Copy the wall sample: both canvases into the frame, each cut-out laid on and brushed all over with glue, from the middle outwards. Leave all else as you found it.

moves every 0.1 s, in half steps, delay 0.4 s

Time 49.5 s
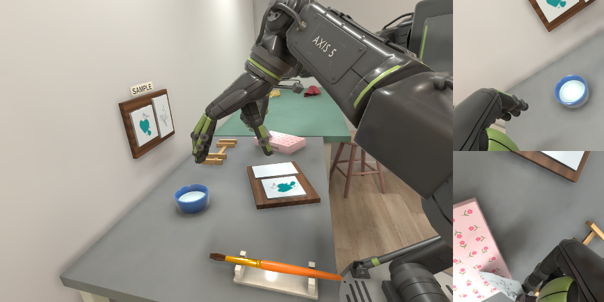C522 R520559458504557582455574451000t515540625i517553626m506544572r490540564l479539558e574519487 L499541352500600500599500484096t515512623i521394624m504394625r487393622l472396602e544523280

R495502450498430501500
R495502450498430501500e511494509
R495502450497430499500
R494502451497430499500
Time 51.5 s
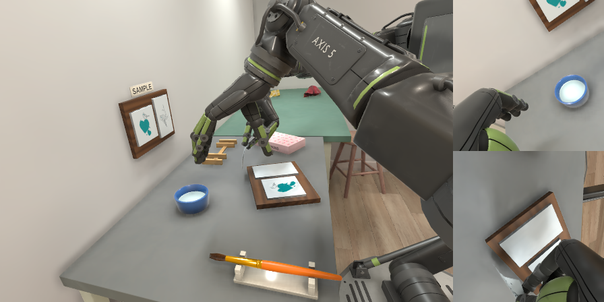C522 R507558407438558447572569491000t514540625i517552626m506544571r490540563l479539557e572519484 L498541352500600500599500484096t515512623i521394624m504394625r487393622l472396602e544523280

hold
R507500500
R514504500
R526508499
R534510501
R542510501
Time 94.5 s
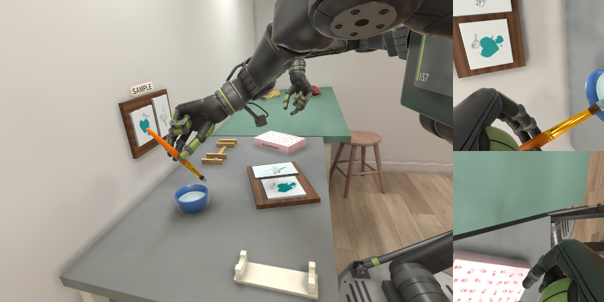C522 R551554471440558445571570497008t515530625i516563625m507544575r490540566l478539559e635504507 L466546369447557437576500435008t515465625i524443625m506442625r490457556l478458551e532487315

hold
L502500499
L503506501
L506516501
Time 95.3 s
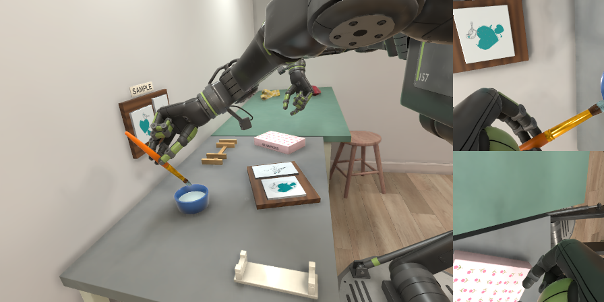C522 R551554471440558445571570497008t515530625i516563625m507544575r490540566l478539559e635504507 L460546367447557438576500435008t515465625i524443626m506442625r490457556l478458551e532489315

L504524502e499508510
L502514499
hold
L498500494
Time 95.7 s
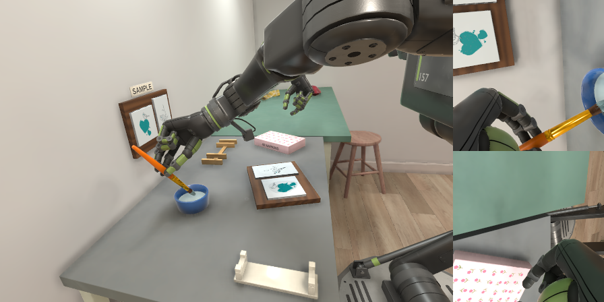C522 R551554472440558445571570497008t515530625i516563625m507544575r490540566l478539559e635504507 L461554368447557438576500435008t515465625i524443626m506442625r490457556l478458551e531494317

L497498492
L497496492
L499486496
L501472497
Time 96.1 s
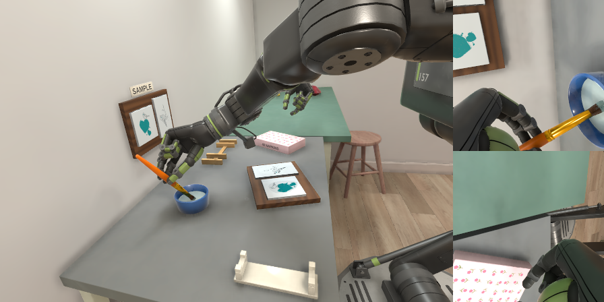C522 R551554471440558445571570497008t515530625i516563625m507544575r490540566l478539559e635504507 L461558369447557438576500435008t515465625i524443626m506442625r490457556l478458551e531496318

L501454497
L504442499
L524448510
L549462523e505470511
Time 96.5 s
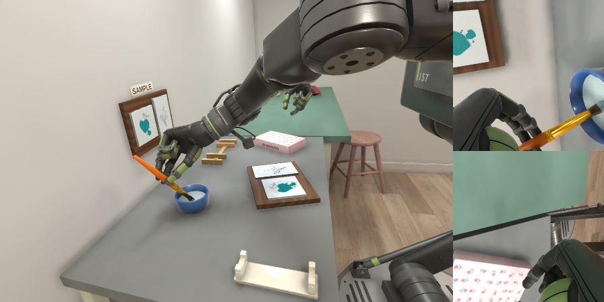C522 R551554471440558445571570498008t515530625i516563625m507544575r490540566l478539559e635504507 L460558368447557438576500435008t515465625i524443626m506442625r490457556l478458551e531495317

L573480538e504476524
L592494547e503482534
L599500551
L601500553t503483494
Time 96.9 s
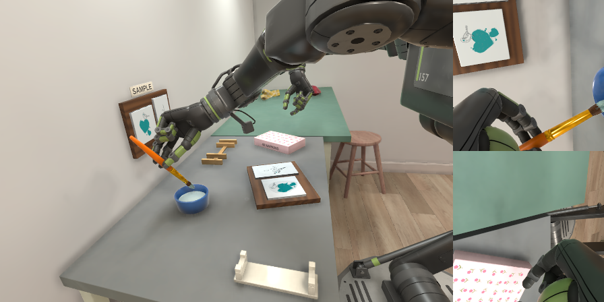C522 R551554471440558445571570498008t515530625i516563625m507544575r490540566l478539559e635504507 L462548369447557438576500435008t515465625i524443626m506442625r490457556l478458551e532490316

L599500551
L599500551
L599500551e511500570
L596504549e510516568
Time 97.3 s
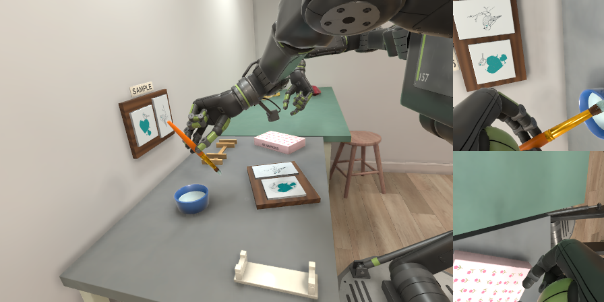C522 R551554472440558445571570497008t515530625i516563625m507544575r490540566l478539559e635504507 L480546378446557438576500435008t515465625i524443625m506442625r490457556l478458551e532485322

L576514538e502546549
L553528525e497568531
L527532511e497558517
L508528502e498542508
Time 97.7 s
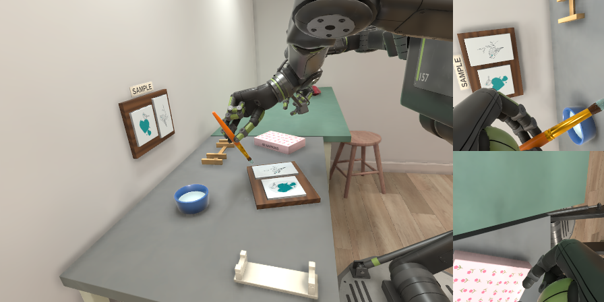C522 R551554471440558445571570497008t515530625i516563625m507544575r490540566l478539559e635504507 L501546390447557438576500435008t516465625i524443626m506442625r490457556l478458551e534486334

L501514497
hold
hold
L502498499
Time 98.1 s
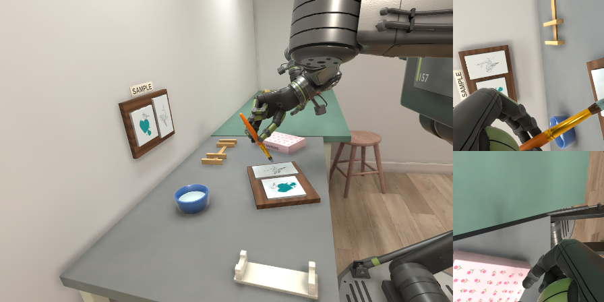C522 R551554471440558445571570498008t515530625i516563625m507544575r490540566l478539559e635504507 L514551396447558438576500435008t516465625i524443626m506442625r490457556l478458551e533497341

hold
hold
L503510493e498520497
L509518489e496540493
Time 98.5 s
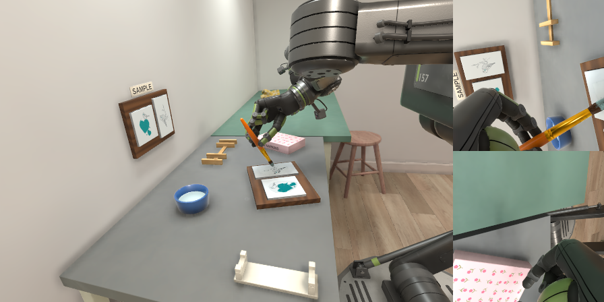C522 R551554471440558445571570498008t515530625i516563625m507544575r490540566l478539559e635504507 L514553396447557438576500435008t516465625i524443626m506442625r490457556l478458551e533499341

L524514493e500546500
L537504502e503542508
L546498508e508514526
L548496507e510478537
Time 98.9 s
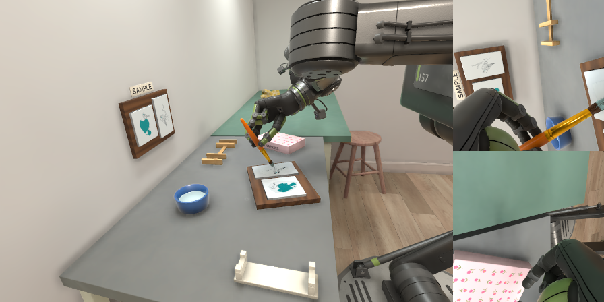C522 R551554472440558445571570497008t515530625i516563625m507544575r490540566l478539559e635504507 L514554396447557438576500435008t516465625i524443626m506442625r490457556l478458551e533501341

L536484503e508462530
Re500490500 L512476499e504464514
L463484491e493494478
Re498506501 L425500485e485530452
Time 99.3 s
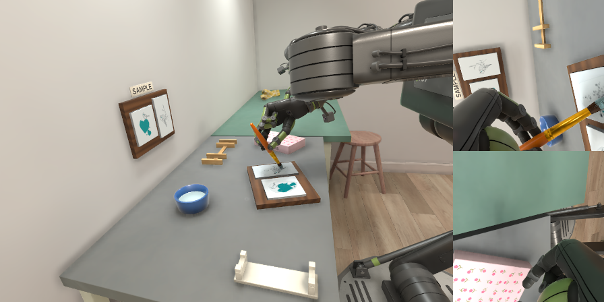C522 R551554471440558445571570498008t515530625i516563625m507544575r490540566l478539559e635504507 L521556396447558438576500435008t516465625i524443626m506442625r490457556l478458551e533508342

L440512485e490532463
L482518491e499526491
L517512496e502524503
L534504494
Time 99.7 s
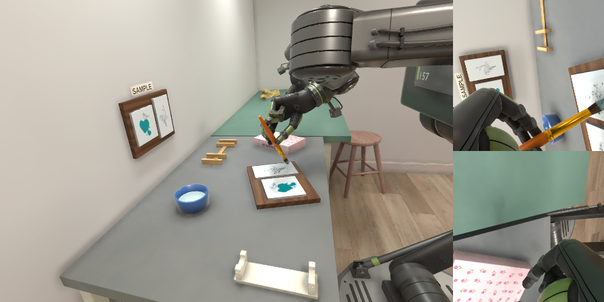C522 R551554472440558445571570497008t515530625i516563625m507544575r490540566l478539559e635503507 L522553396447557438576500435008t516465625i524443626m506442625r490457556l478458551e534503344

L541498489e502494511
L541496489e502466518
L530484492e503456519
L518474495e504458514
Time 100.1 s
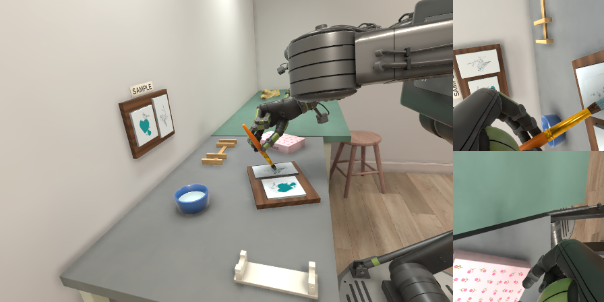C522 R551554471440558445571570498008t515530625i516563625m507544575r490540566l478539559e635503507 L515556394447557438576500435008t516465625i524443626m506442625r490457556l478458551e533509339

L509480496e503472508
hold
hold
hold
